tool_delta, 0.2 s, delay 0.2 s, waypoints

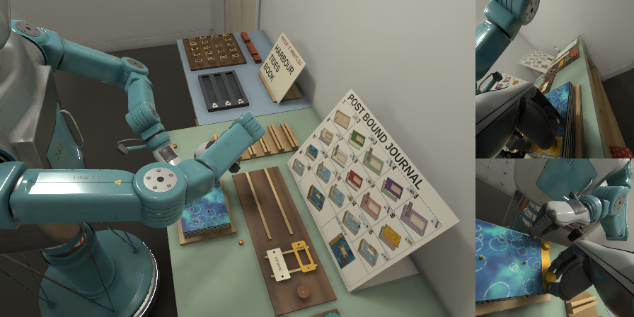R -75 723 590, 1 100 -1, -92 1 38, 14, tips 8 31 123, 22 61 125, 4 59 125. L -153 728 530, 17 97 -18, -68 25 69, 0, tips 21 -44 80, 19 -39 120, 6 -44 75. Base. Camera 781, 0 74 67, 100 -1 0

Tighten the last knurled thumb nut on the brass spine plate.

R500500499499499510487t514525491i498485494m500492496 L499502504499500500500t500500500i499498501m500500500 B500500500
